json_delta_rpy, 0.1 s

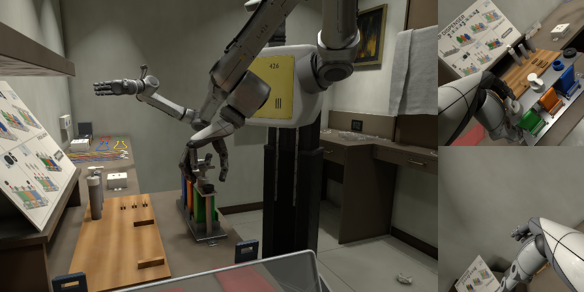R 411 -558 376, 76 65 -4, 65 -76 -9, 104, tips 9 -10 133, 25 112 135, 7 113 135, -11 113 131. L 539 92 147, 1 0 -100, -72 69 0, 55, tips 12 -10 134, 26 -81 136, 7 -81 135, -11 -43 71. Base. Camera 1034 569 361, -74 -64 -20, -66 76 -1

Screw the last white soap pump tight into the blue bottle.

{"right": {"position": {"x": -0.2, "y": -0.9, "z": -0.4}}, "left": {"position": {"x": -0.2, "y": -0.7, "z": 0.2}, "grip": 0.42}, "base": {"forward": -0.1, "left": -0.7, "turn_left": 0.0}}
